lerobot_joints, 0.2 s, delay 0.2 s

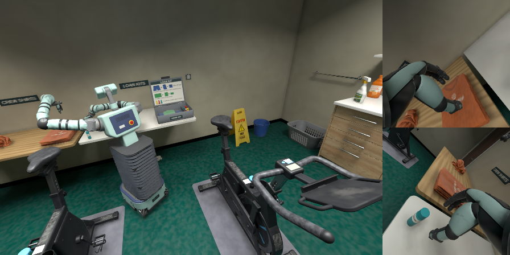R joints 101 22 -64 102 80 -91 87, 469 158 162, 9 8 -99, 74 66 12, 56, tips 13 5 105, 18 73 105, 4 74 105. L joints 100 90 -52 94 126 -83 32, 570 312 353, 16 -8 -98, -89 42 -18, 50, tips 13 -8 104, 18 -71 105, 3 -70 105. Torso joints 160. Base. Camera -1384 619 822, 59 -67 -46, -77 -63 -8
{"right_j1.pos": 101.2, "right_j2.pos": 22.2, "right_j3.pos": -63.8, "right_j4.pos": 101.5, "right_j5.pos": 79.6, "right_j6.pos": -90.8, "right_j7.pos": 86.7, "right_grip.pos": 70, "right_thumb_x.pos": 13.0, "right_thumb_y.pos": 4.6, "right_thumb_z.pos": 104.5, "right_index_x.pos": 17.7, "right_index_y.pos": 73.5, "right_index_z.pos": 105.4, "right_middle_x.pos": 3.5, "right_middle_y.pos": 73.7, "right_middle_z.pos": 105.0, "left_j1.pos": 100.4, "left_j2.pos": 90.4, "left_j3.pos": -52.3, "left_j4.pos": 93.6, "left_j5.pos": 126.0, "left_j6.pos": -83.1, "left_j7.pos": 32.1, "left_grip.pos": 62, "left_thumb_x.pos": 12.7, "left_thumb_y.pos": -8.1, "left_thumb_z.pos": 104.3, "left_index_x.pos": 17.8, "left_index_y.pos": -70.8, "left_index_z.pos": 105.4, "left_middle_x.pos": 3.4, "left_middle_y.pos": -70.5, "left_middle_z.pos": 105.4, "t1.pos": 160.4, "forward.pos": 0.0, "left.pos": 0.0, "turn_left.pos": 0.0}

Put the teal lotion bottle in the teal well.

{"right_j1.pos": 99.6, "right_j2.pos": 17.7, "right_j3.pos": -65.2, "right_j4.pos": 95.9, "right_j5.pos": 75.1, "right_j6.pos": -87.3, "right_j7.pos": 83.9, "right_grip.pos": 70, "right_thumb_x.pos": 13.1, "right_thumb_y.pos": 4.2, "right_thumb_z.pos": 104.5, "right_index_x.pos": 17.7, "right_index_y.pos": 73.6, "right_index_z.pos": 105.4, "right_middle_x.pos": 3.6, "right_middle_y.pos": 73.2, "right_middle_z.pos": 104.9, "left_j1.pos": 100.5, "left_j2.pos": 90.4, "left_j3.pos": -52.3, "left_j4.pos": 93.6, "left_j5.pos": 126.0, "left_j6.pos": -83.1, "left_j7.pos": 32.1, "left_grip.pos": 62, "left_thumb_x.pos": 12.5, "left_thumb_y.pos": -8.0, "left_thumb_z.pos": 104.3, "left_index_x.pos": 17.8, "left_index_y.pos": -70.8, "left_index_z.pos": 105.5, "left_middle_x.pos": 3.4, "left_middle_y.pos": -70.4, "left_middle_z.pos": 105.4, "t1.pos": 160.4, "forward.pos": 0.0, "left.pos": 0.0, "turn_left.pos": 0.0}
